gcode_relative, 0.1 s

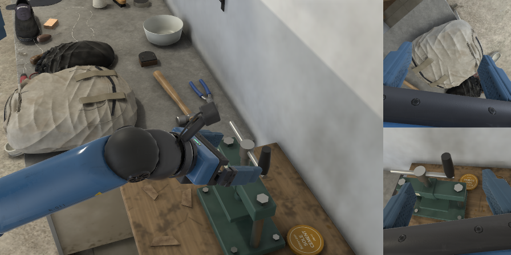R 548 -685 1137, 75 -41 -52, -48 -88 0, 94. L 637 -22 1177, 0 0 -100, 0 100 0, 94. Camera 24 -858 1689, 67 33 -66, 44 -90 0

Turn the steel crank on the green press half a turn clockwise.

T1 G91 G1 X11.2 Y-6.8 Z-8.1 A0.0 B0.0 C0.0 S64.0
